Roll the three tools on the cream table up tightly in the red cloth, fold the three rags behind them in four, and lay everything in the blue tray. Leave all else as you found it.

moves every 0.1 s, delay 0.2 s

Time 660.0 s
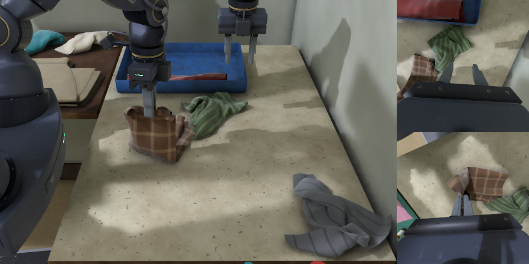C536 R475625437498599490520510597004e438518394 L526616479500600500600500499046e451536492

R503506522495500501500
R503507522495500501500
R503508521495500501500
R503509520495500501500
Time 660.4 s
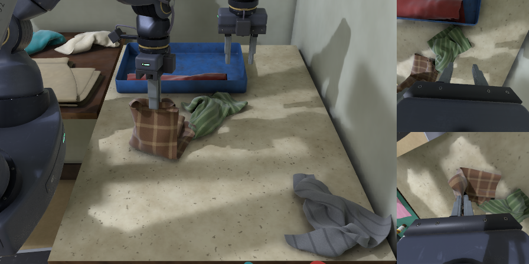C536 R476627446497598483520518596004e440524404 L526616479500600500600500499046e451536492

R503511518496500500500
R502513517496500500500
R502514515496500500500
R502514513497500501500
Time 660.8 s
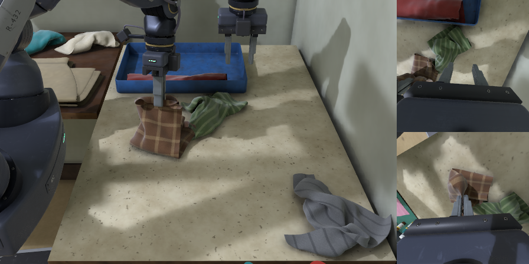C536 R478632454496597476519524595004e442532414 L526616479500600500600500499046e451536492

R502514512497500501500
R501511510497500500500
R500508508
R500504504499500500500
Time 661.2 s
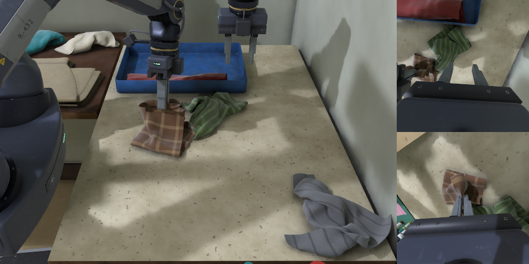C536 R479637459494596471519529594004e443541421 L526616479500600500600500499046e451536492

R500502501
hold
hold
hold
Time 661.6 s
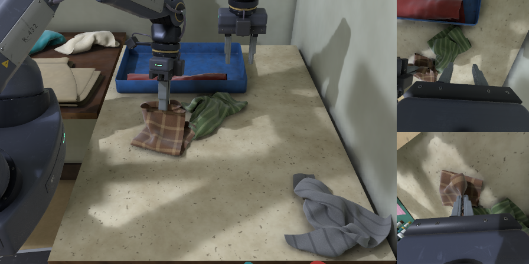C536 R479639461494595470519530593004e444543422 L526616479500600500600500499046e451536492

hold
hold
R499499498
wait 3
R500500499
R501501500499501500500
R502503501498502501500
